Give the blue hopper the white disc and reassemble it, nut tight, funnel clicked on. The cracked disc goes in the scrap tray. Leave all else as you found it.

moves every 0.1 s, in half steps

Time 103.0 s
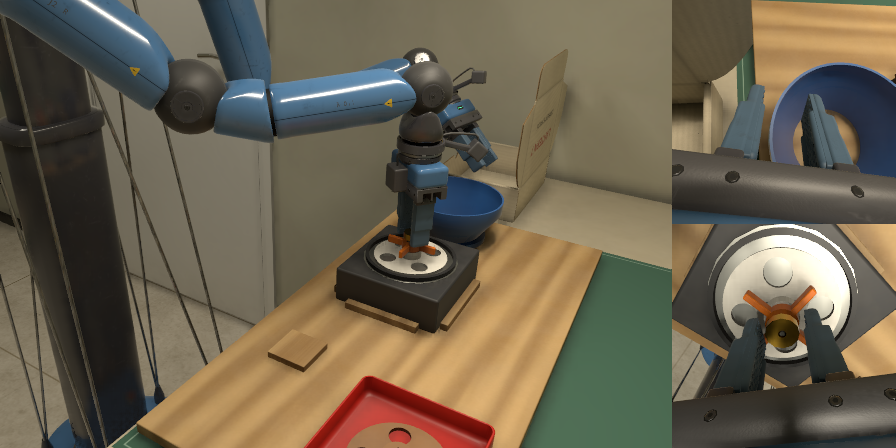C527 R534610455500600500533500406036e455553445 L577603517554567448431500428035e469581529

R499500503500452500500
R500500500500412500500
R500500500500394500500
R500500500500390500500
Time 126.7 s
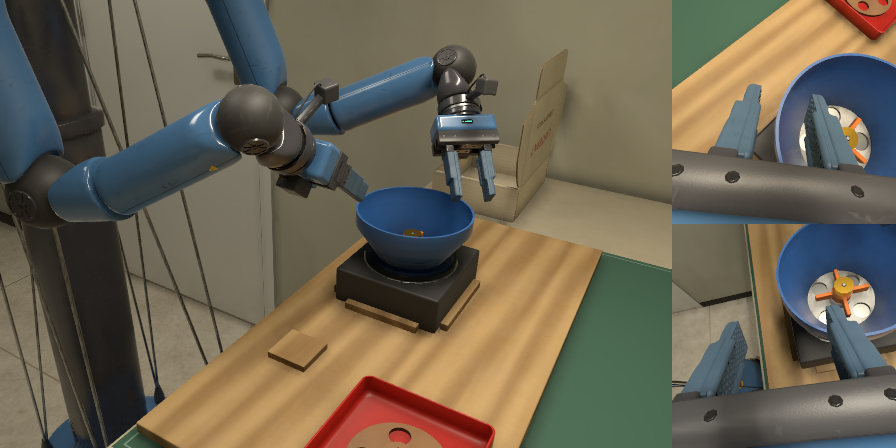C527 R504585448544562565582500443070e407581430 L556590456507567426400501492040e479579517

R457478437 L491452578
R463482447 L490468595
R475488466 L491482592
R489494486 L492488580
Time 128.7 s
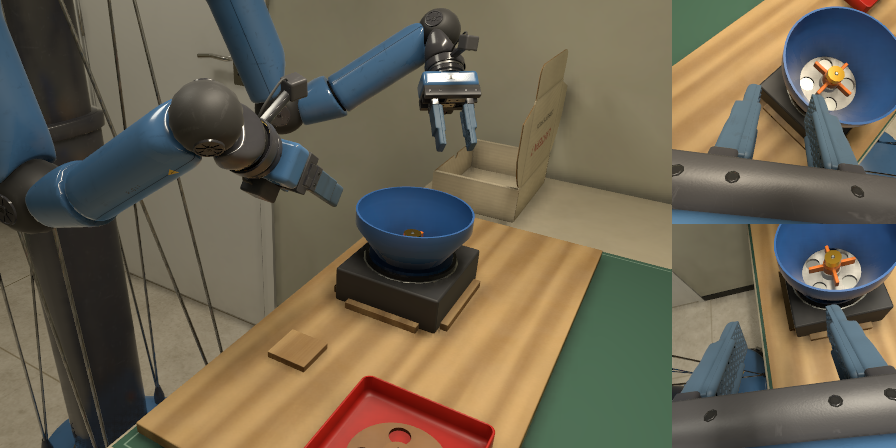C527 R496581436544562565582500443070e405582428 L553582481507567426400501492040e478579525

done
